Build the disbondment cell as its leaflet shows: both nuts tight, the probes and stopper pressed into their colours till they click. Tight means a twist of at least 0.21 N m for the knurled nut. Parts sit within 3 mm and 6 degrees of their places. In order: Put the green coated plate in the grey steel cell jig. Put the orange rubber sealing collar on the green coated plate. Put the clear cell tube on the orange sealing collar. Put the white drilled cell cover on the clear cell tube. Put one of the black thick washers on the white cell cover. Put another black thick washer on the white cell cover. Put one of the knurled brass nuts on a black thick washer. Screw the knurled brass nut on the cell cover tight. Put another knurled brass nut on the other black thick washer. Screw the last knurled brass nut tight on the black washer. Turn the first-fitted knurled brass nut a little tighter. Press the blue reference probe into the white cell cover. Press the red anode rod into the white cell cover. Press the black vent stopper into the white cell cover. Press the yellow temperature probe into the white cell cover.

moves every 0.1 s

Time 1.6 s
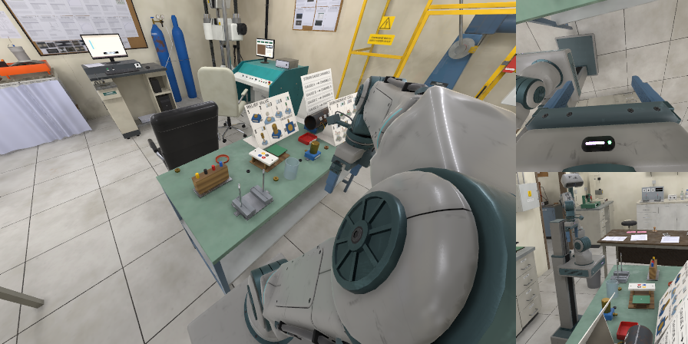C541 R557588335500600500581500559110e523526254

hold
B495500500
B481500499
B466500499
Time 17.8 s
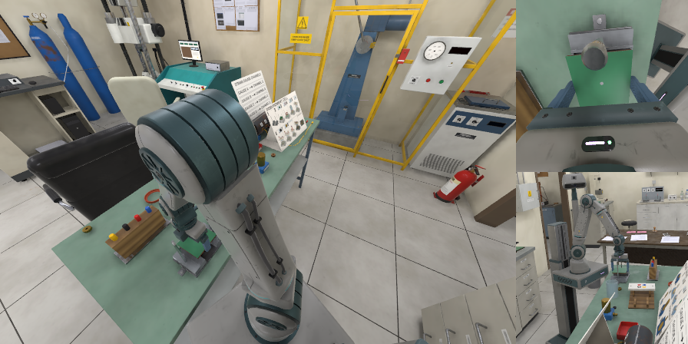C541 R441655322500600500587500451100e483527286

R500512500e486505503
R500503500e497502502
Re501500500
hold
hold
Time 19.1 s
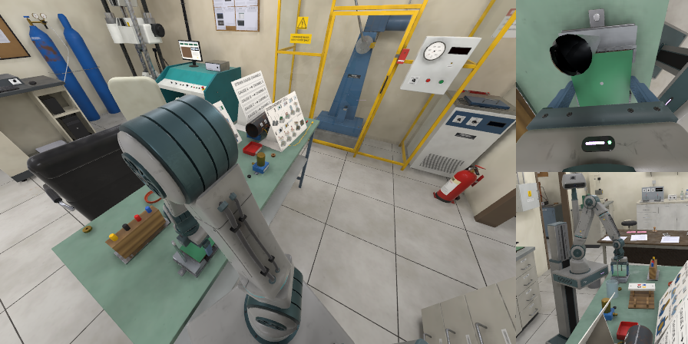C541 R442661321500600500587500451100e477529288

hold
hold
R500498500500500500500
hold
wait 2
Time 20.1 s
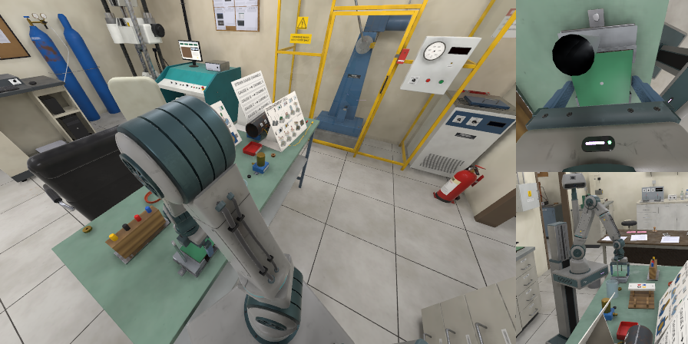C541 R442661321500600499587499451110e476529288

R500492500
R500484500501500500500
R499482502
R497484505
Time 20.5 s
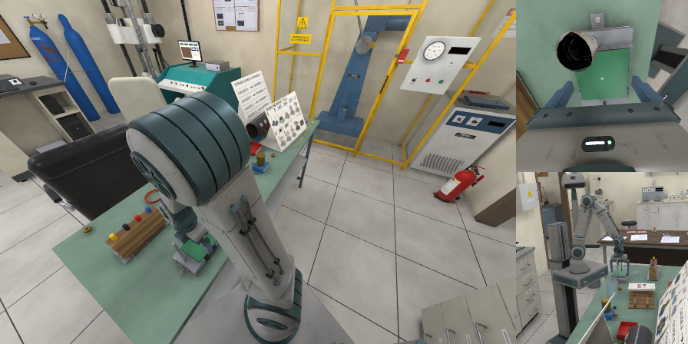C541 R441655322500600500587500451110e481527286

R493486512
R488487519
R480491531
R474494540
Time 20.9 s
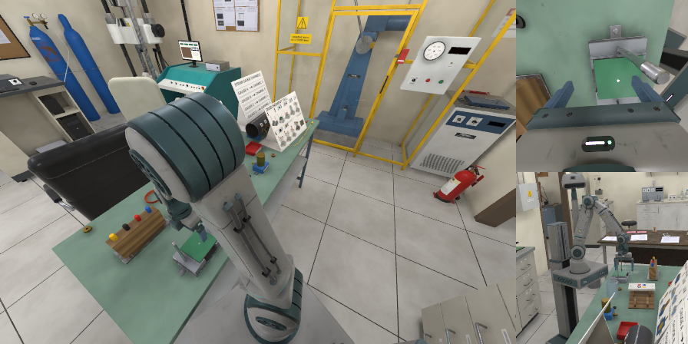C541 R436650330500600500587500451110e479528288

R471497544
R470499544
R469501543
R467501541
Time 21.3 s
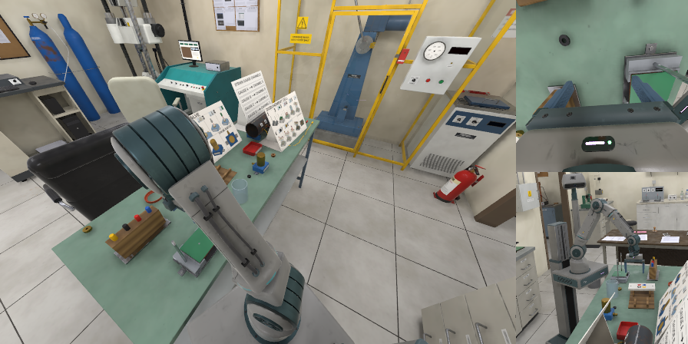C541 R422650350501600500587499451110e467535297

R465501540
R463501538501500501497
R461501536
R459501534
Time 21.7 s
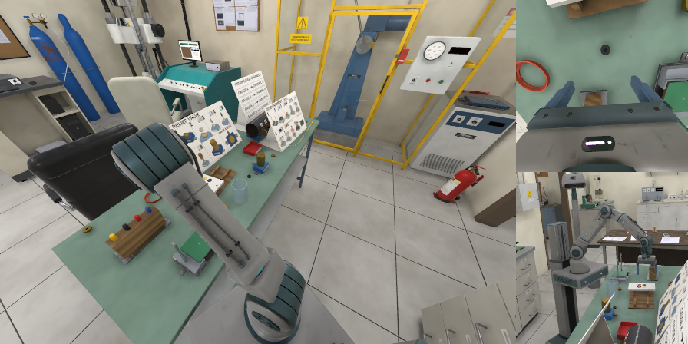C541 R405650366500600500587500451107e455545306

R457501532500500500500
R456501530
R455501528
R455502526
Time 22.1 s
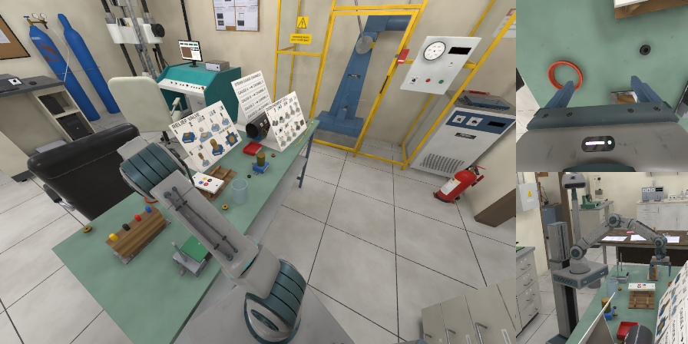C541 R387651379501600499587499451107e443561316

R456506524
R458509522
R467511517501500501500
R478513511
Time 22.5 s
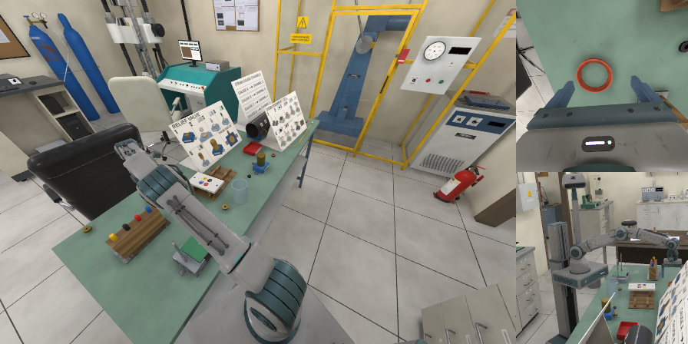C541 R371655387500600500587499451107e436584327

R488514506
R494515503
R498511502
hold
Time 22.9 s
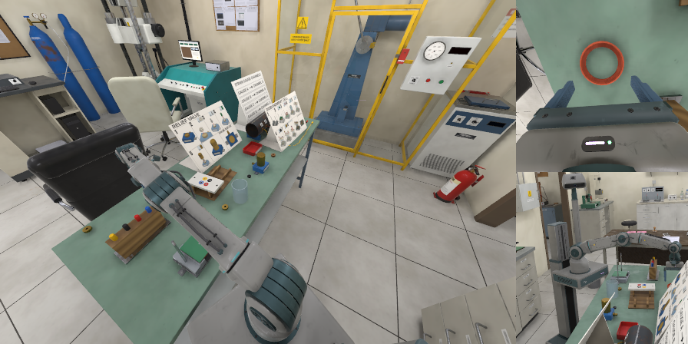C541 R369660389500600500587500451107e434593330

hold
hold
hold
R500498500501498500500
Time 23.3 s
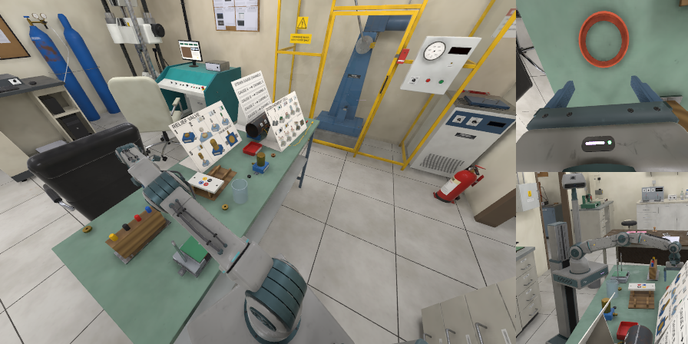C541 R369660389500600500587500451107e434593330

R501497501501497499500
R501497501501497499500
R502499502501497500500
R503500504502495500500
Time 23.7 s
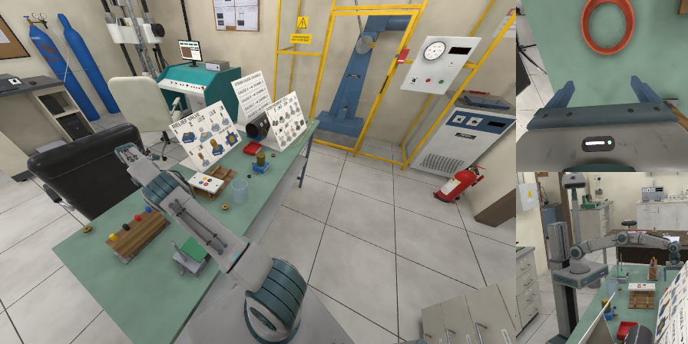C541 R370659389500600502590501455107e434592329

R505500506504493499500
R506503510505489498500
R508505512506485498500
R509507513507483498500
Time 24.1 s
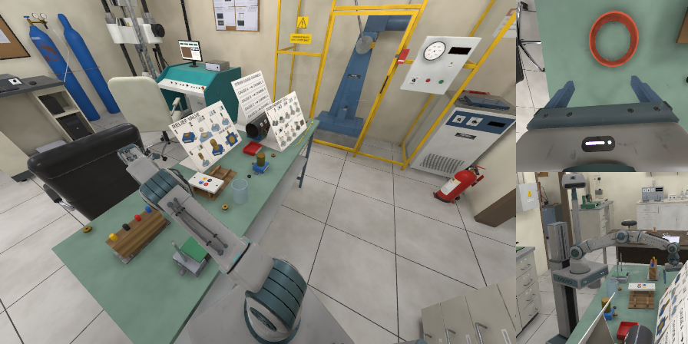C541 R372661394501599510596501473107e434589328

R508505512507484497500
R506504509505488497500
R504504506503493498500
R502502503502497500500
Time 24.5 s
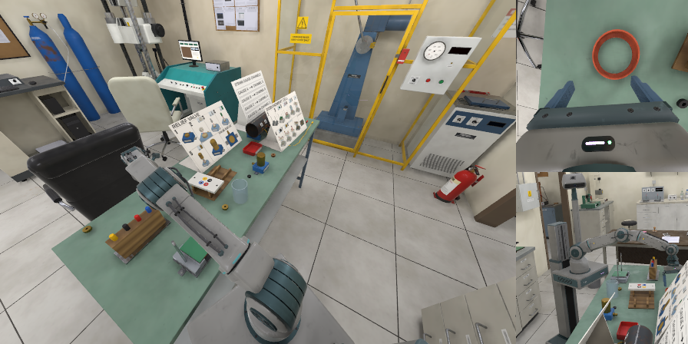C541 R375663397502598517599500488107e434586327

R501502500
R500509500500500500500
R500515500
R500512500
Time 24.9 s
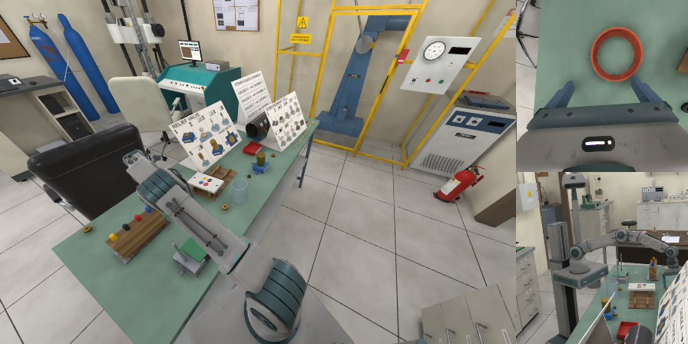C541 R375666397502598517599500488107e434587327

R500506500500500500468
hold
hold
hold
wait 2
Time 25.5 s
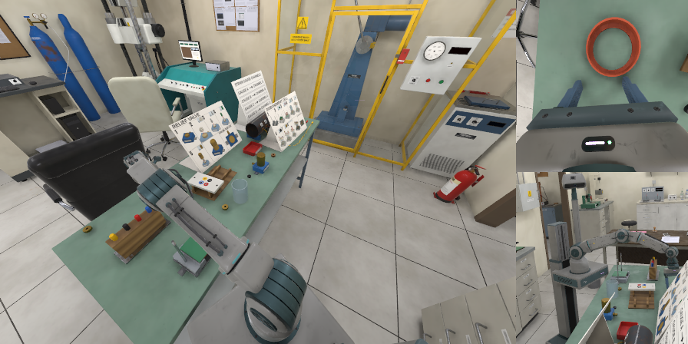C541 R374667397502598517599500488075e434587327

R501500500500500500531
hold
hold
R500500500
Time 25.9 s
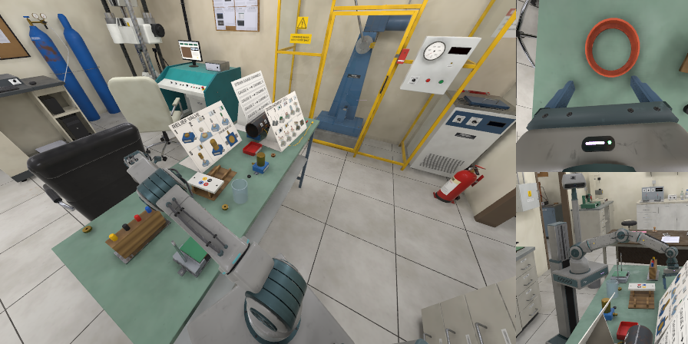C541 R375667397502598517599500488106e434587327

R500495500
R500484500
R500479500
R500482500
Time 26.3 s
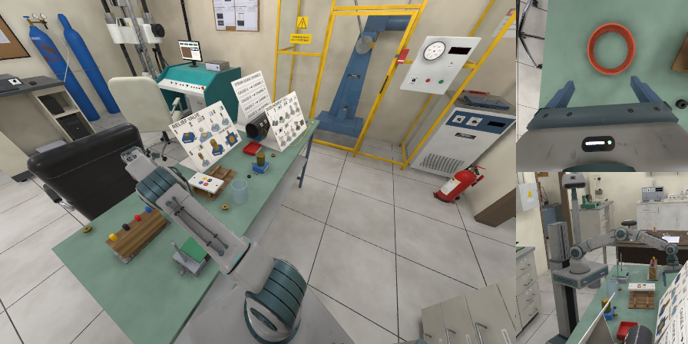C541 R375661397502598517599500488106e435585326

R500490500
hold
hold
hold
R501498501500499500500
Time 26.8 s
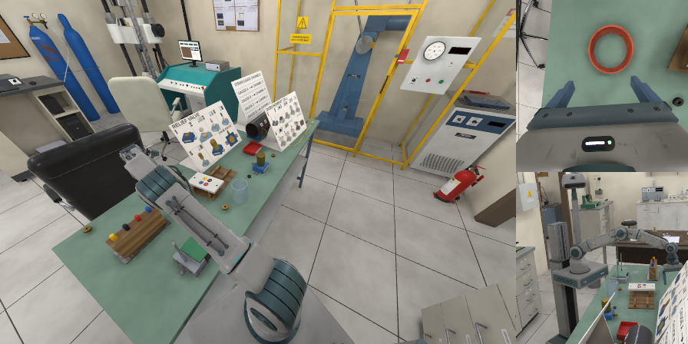C541 R375660397502598517599500488106e435584326

R501496502500497500500
R503495506500494499500
R505494510500491499500
R508494516500487500500
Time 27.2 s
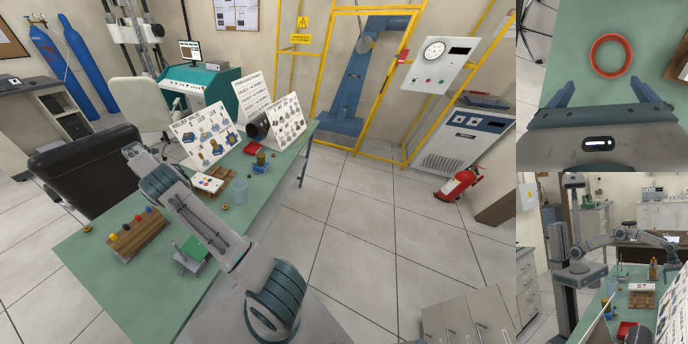C541 R376658399501598518600500497106e436584328

R510495520500484500500
R510498520500483500500
R509501518500484500500
R507504514500487500500
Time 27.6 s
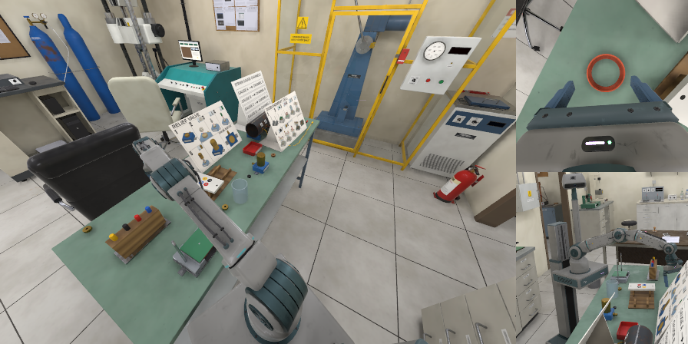C541 R380657408496598518597500523106e440584333

R506508510500490500500
R503514507499489500500
R502517504499488499500
R501520503500492500500
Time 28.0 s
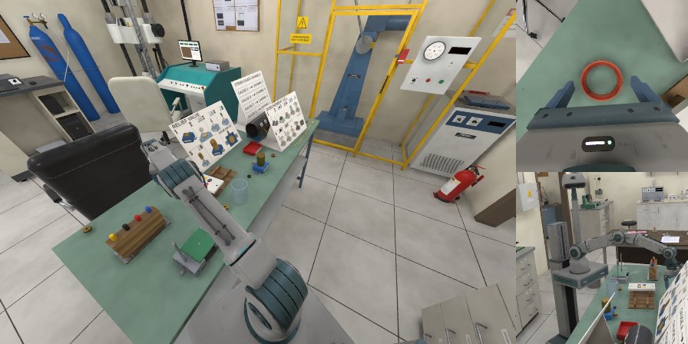C541 R381663411494599516592500538106e442587337

R500520501
R500514500
hold
hold
R500501500500500499500
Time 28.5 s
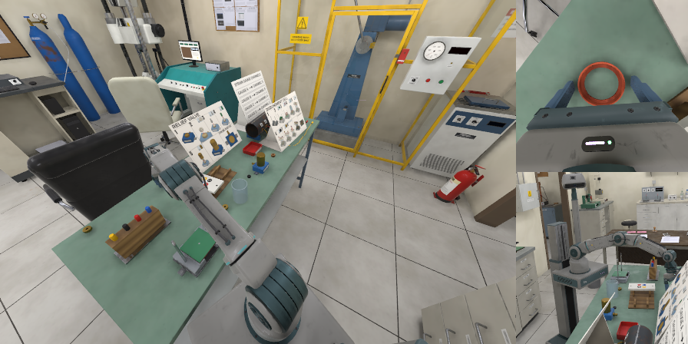C541 R381667411492598516592501539106e442588338

hold
R500501500500500499469
hold
hold
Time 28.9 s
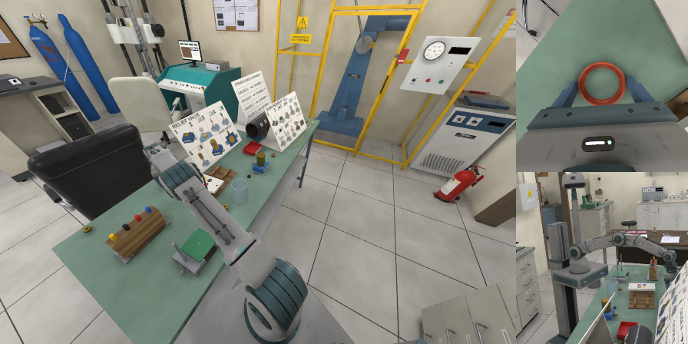C541 R381667411493599516592500539085e442589338

hold
hold
R501501500
hold
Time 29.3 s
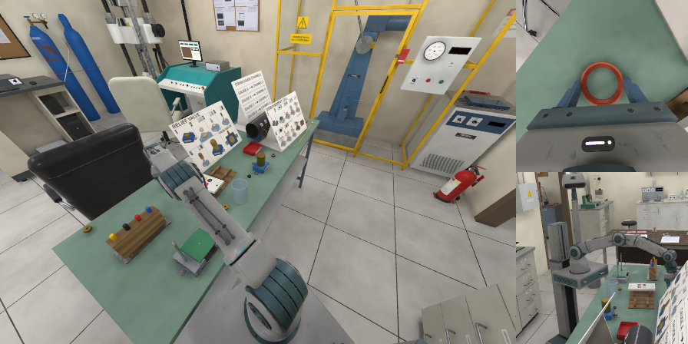C541 R381667411493599516592500539077e442589338

R501501500501500500497
hold
hold
R501501500500500499500
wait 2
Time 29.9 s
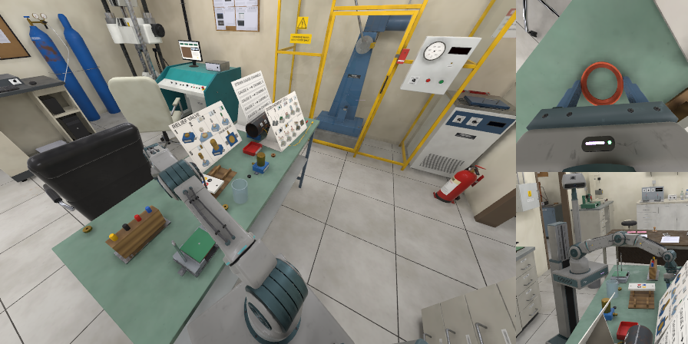C541 R381667411493598516592501539077e442588337

R502491499
R504480497
R508472490
R513474482
